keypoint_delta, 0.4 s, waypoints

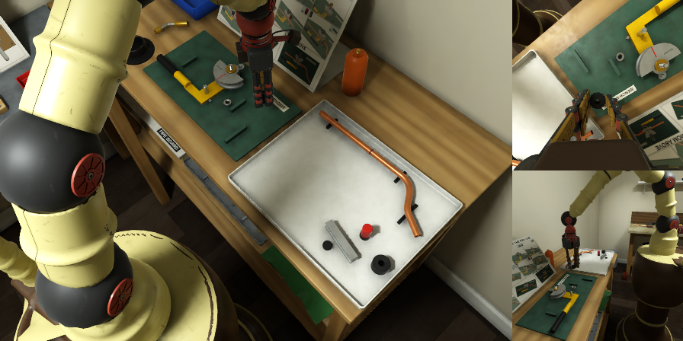R -43 840 705, 0 100 -2, -16 2 99, 32. Camera 943, -6 86 50, 100 7 0

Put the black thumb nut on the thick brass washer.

R432501607503501537497500467
